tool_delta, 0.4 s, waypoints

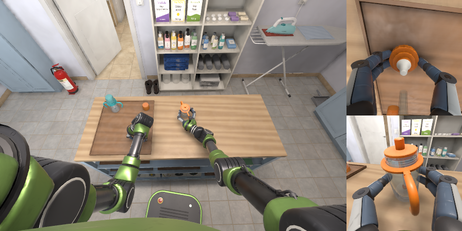R 82 841 574, -21 6 98, 97 -10 21, 51, tips 0 -34 145, 12 33 146, -12 34 146. L -220 880 382, 0 100 0, -100 0 -2, 52, tips 0 35 145, 12 -34 146, -12 -34 146. Base. Camera 907, 0 84 54, 100 0 0

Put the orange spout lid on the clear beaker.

R500500500500500500485t500524494i500480495m500479495 L498498480501498498485t500476494i500520496m500521495 B500500500
